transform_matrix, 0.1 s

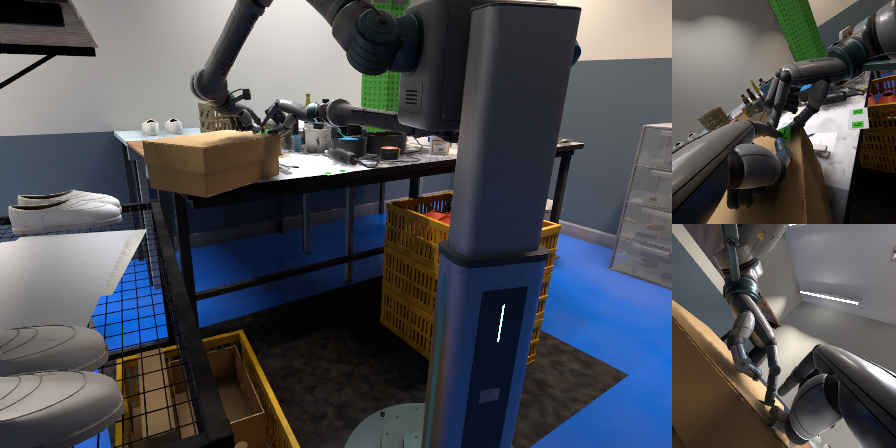R 519 388 953, 37 67 -64, 19 62 76, 2, tips 15 32 122, 16 62 122, 7 37 87, -9 31 78, -18 32 70. L 466 438 921, 14 -29 -95, -90 36 -24, 0, tips 33 -78 94, 29 -112 115, 5 -29 74, -8 -26 69, -19 -28 65. Camera -800 504 1083, 92 -23 -32, -24 -97 1
right matrix: -0.907 0.190 0.375 0.519 0.407 0.618 0.673 0.388 -0.104 0.763 -0.638 0.953; gripper: 0.002; thumb: 0.015 0.032 0.122; index: 0.016 0.062 0.122; middle: 0.007 0.037 0.087; ring: -0.009 0.031 0.078; little: -0.018 0.032 0.070
left matrix: -0.414 -0.899 0.141 0.466 -0.886 0.363 -0.288 0.438 0.208 -0.244 -0.947 0.921; gripper: 0.000; thumb: 0.033 -0.078 0.094; index: 0.029 -0.112 0.115; middle: 0.005 -0.029 0.074; ring: -0.008 -0.026 0.069; little: -0.019 -0.028 0.065

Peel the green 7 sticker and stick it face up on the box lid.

right matrix: -0.908 0.190 0.374 0.519 0.407 0.618 0.673 0.388 -0.103 0.763 -0.638 0.954; gripper: 0.000; thumb: 0.015 0.035 0.121; middle: 0.007 0.036 0.086; ring: -0.009 0.031 0.077
left matrix: -0.413 -0.900 0.137 0.467 -0.887 0.364 -0.285 0.438 0.207 -0.239 -0.949 0.919; thumb: 0.033 -0.078 0.095; index: 0.028 -0.110 0.115; ring: -0.009 -0.026 0.069; little: -0.018 -0.029 0.065
